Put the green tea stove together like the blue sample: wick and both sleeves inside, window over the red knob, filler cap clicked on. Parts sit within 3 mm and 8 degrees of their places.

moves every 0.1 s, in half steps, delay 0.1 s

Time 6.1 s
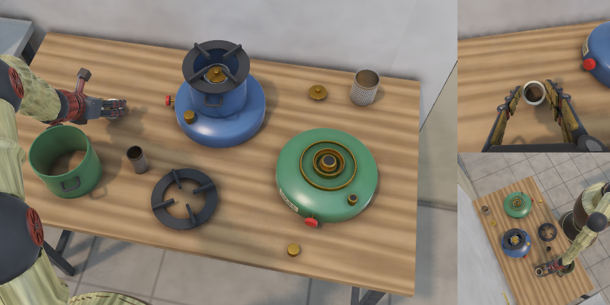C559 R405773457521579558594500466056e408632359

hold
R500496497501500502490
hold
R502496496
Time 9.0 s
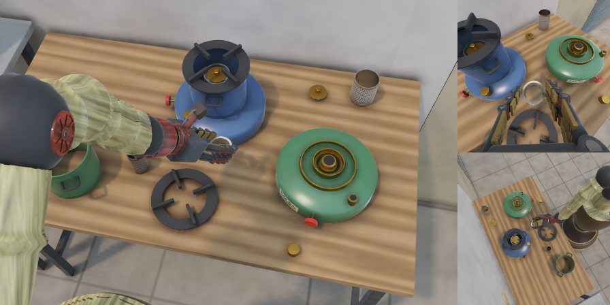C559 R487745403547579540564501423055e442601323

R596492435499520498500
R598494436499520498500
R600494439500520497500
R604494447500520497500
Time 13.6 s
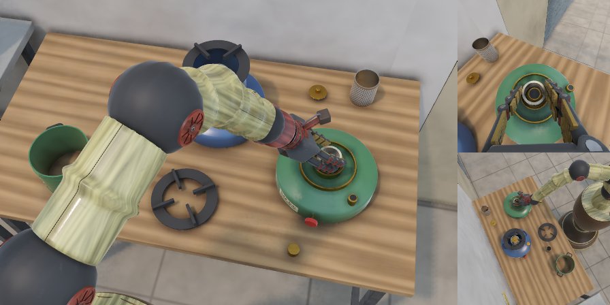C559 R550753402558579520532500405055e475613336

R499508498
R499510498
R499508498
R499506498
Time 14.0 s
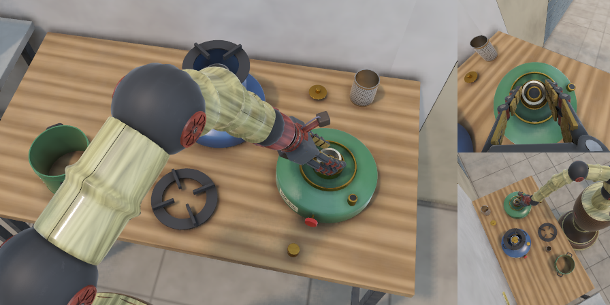C559 R550755402558579520532500405055e475615337

R499504498
hold
hold
R497500497500500500519
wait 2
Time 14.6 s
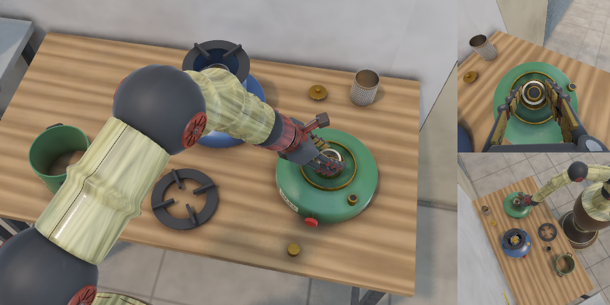C559 R550756402558579520532500405055e475616337

hold
hold
hold
hold
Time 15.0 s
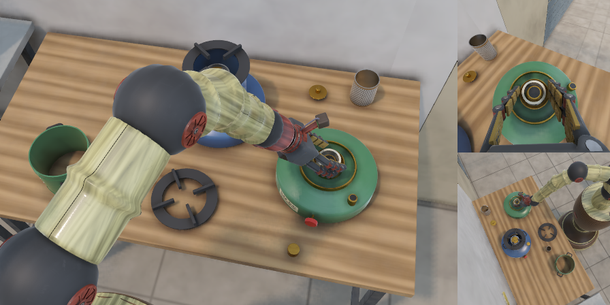C559 R550756402558579520532500405071e475616337

hold
R499498498
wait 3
R487486497
R473476496500498500497
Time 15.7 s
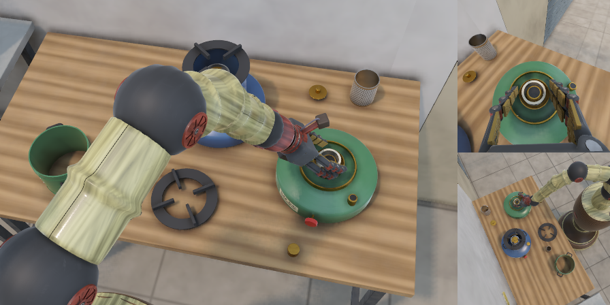C559 R550756402558579520532500405074e475616337

R445474498502494499500
R417482503500490497500
R394492506500486497500
R387494509502484496500
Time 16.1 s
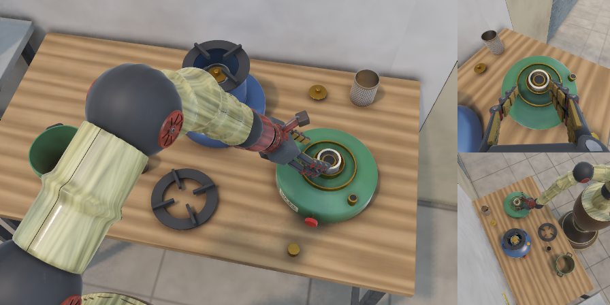C559 R537753402558578523537500407073e469612334

R384496509502480496500
R384494509503478497500
R385496508503476497500e447494489
R385498508503474497500
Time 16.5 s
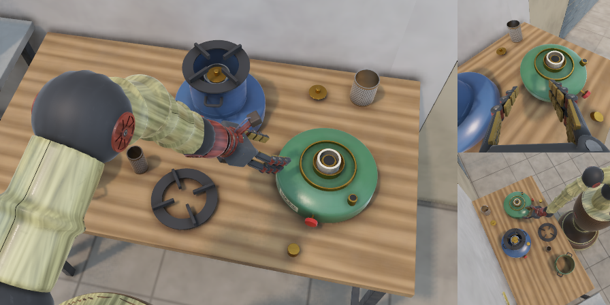C559 R512752404557576533550500413071e456610331

R387500509503472497500
R385500511503472497500
R385498511503472497500
R385498511505472496500
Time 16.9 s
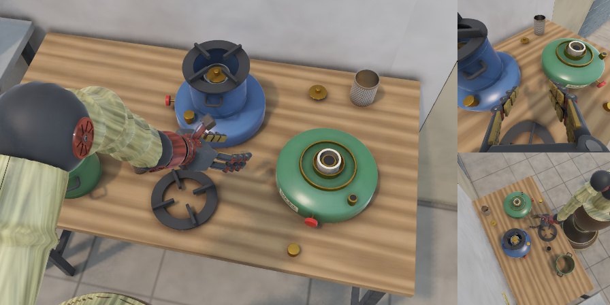C559 R488752406552573544565500424071e445609327

R385500508505472496500
R384500509506472498500
R385500511504472499500
R385502511504474499500
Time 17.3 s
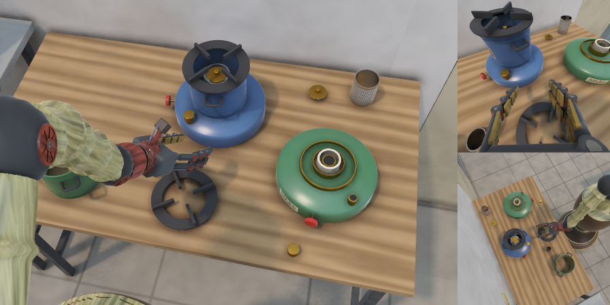C559 R461753408543570557580500440071e432610322

R385502511504476499500
R385502511504478499500
R394502512503482500500
R405504510503486500500
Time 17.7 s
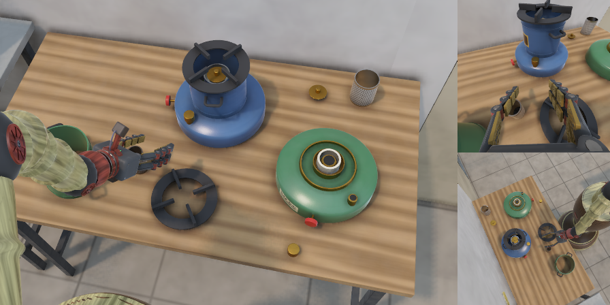C559 R440754410536567564587500451071e425612322

R430506505501490502500
R453508502501494502500
R478502502501496502500
hold
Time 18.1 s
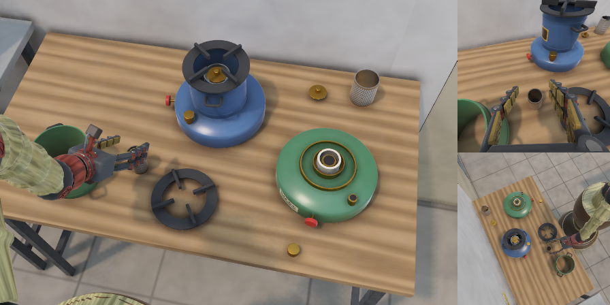C559 R426756411533567567590500456071e418614324

hold
R502498496
hold
hold
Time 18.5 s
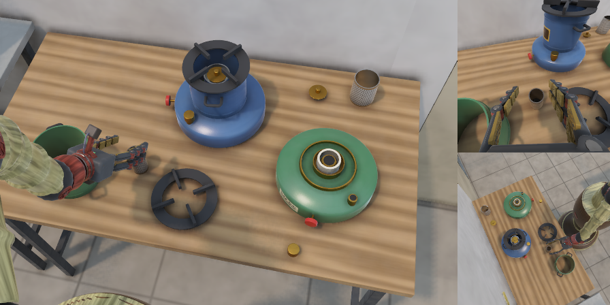C559 R426756411532567567590500457071e418614324

hold
hold
R503496497
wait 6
R503514497500500500487
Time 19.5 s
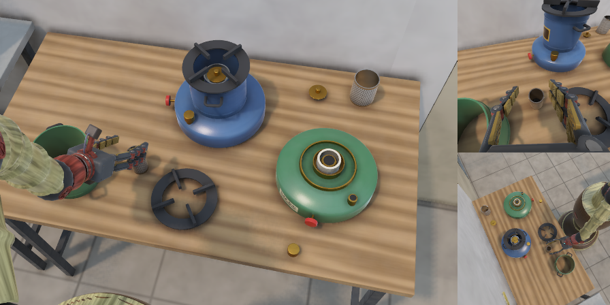C559 R426756412532567567590500457071e418614323

R506532498
R509546498
R506546501
R506542498
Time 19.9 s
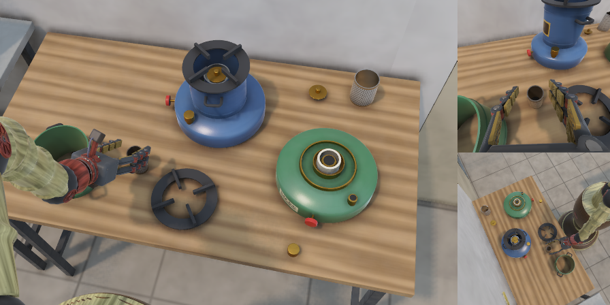C559 R427762412532567567590500457071e417619327

R505534496
R502524496
R500514497
R502506499
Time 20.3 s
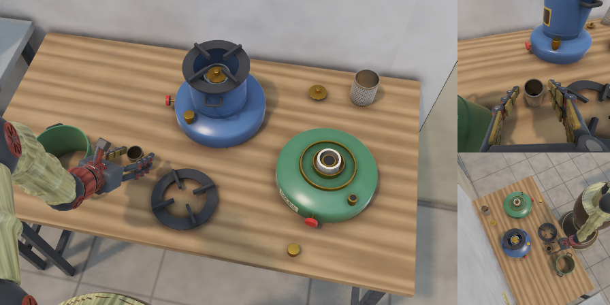C559 R428770412532567567590500457066e416625331

hold
hold
R500496497500500500474
hold
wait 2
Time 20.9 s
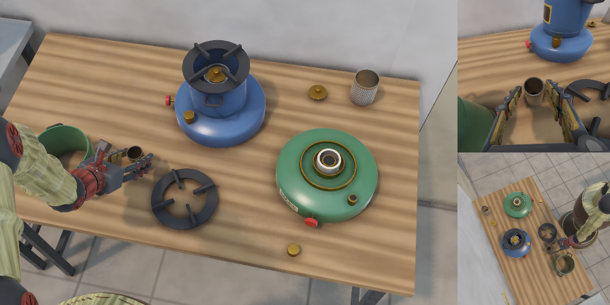C559 R428771412532567567590500457058e416626331

hold
hold
hold
hold
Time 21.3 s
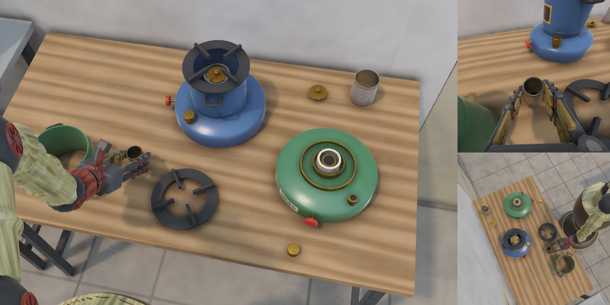C559 R428771412532567567590500457042e416626331

hold
hold
hold
hold
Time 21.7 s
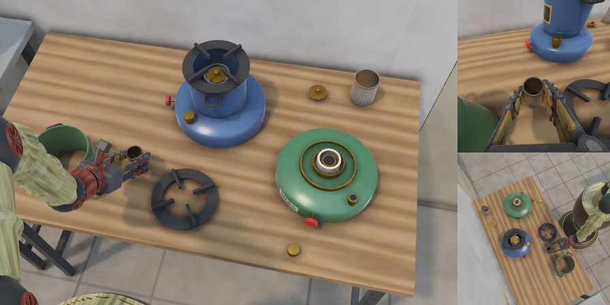C559 R428771412532567567590500457041e416626331

R513474497500502500500
R527452496500504500500
R558440492501506502500
R588444488500510500500
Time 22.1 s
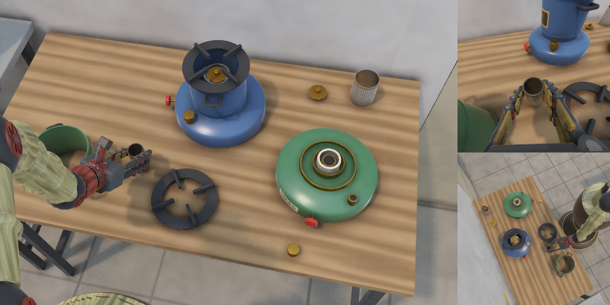C559 R430767412533567567590500456041e418622329

R606448488500514500500
R609452489500516500500
R611458487500518497500
R612460486500518497500
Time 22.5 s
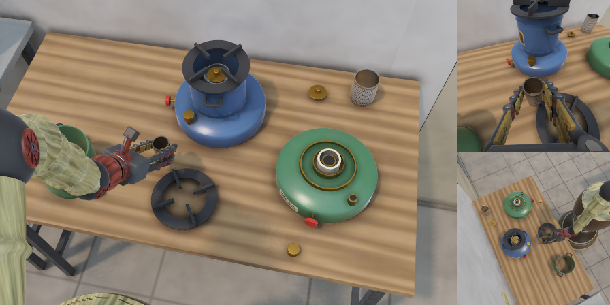C559 R450757410537568564586501449041e429614323

R614462488500520497500
R615464487502522499500
R616468488502522499500
R616468488499522498500
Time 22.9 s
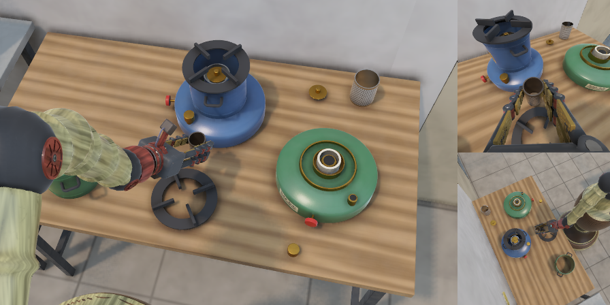C559 R473749408545567559579501438041e438610319

R615470489499522498500
R615472489500522497500
R615476487502522499500
R617476485502522499500
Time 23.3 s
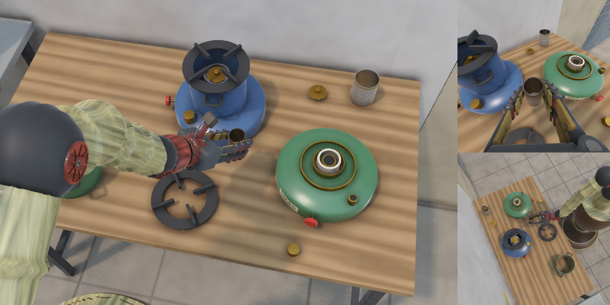C559 R497744406554567551569500427041e446607319

R618476487499522498500
R618480487499520498500
R618484490500518500500
R616488488502516499500
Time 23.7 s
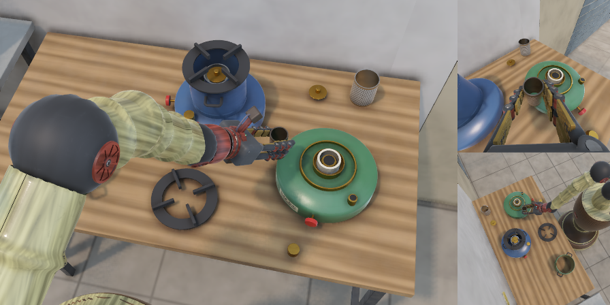C559 R521740404560567543558500418041e455606320

R609494489502512499500
R596504489500510497500
R568514491500508497500
R539520494
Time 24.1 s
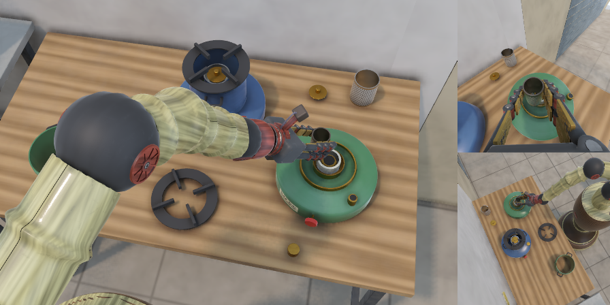C559 R544739402564567537550501414041e465609322

R513512497500502500500
R502502499
R499496498
hold
